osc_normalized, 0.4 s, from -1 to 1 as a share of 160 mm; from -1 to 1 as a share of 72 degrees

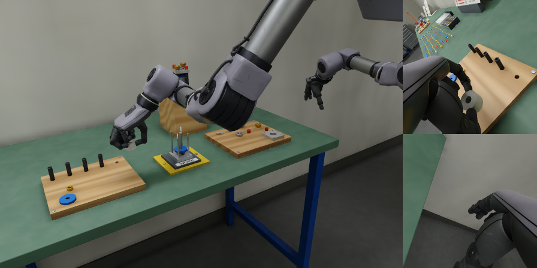R 612 -204 945, 4 -22 -97, 99 -12 7, 96, tips 15 -12 123, 26 105 124, 5 106 125, -16 106 122, -40 102 103. L 380 596 964, 0 1 -100, 0 -100 -1, 14, tips 15 -26 108, 23 -66 110, 5 -44 63, -12 -60 99, -28 -40 51. Base. Camera -494 620 1365, 88 -25 -40, -28 -96 -3

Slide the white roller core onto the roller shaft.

[0.000, 0.000, 0.000, 0.000, 0.000, 0.000, -1.00, 0.000, 0.000, 0.000, 0.000, 0.000, 0.000, 0.000, 0.000, 0.000, 0.000, 0.000, 0.000, 0.000, 0.000, 0.000, 0.198, -0.517, 0.150, 0.000, 0.000, 0.000, 1.00, 0.000, 0.000, 0.000, 0.000, 0.000, 0.000, 0.000, 0.000, 0.000, 0.000, 0.000, 0.000, 0.000, 0.000, 0.000, 0.000, 0.000, 0.000]
